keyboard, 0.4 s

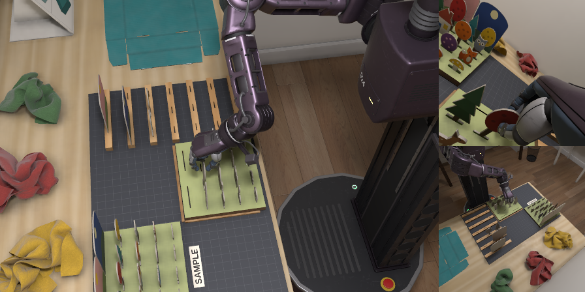R -39 1102 678, -12 99 -4, -99 -12 -5, 7, tips 13 26 104, 13 53 105, 6 37 61, -8 34 55, -18 34 49. Base. Camera 1206, 0 83 56, 100 0 0

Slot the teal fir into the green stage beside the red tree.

> r20 w1 x1 little 0 -1 2
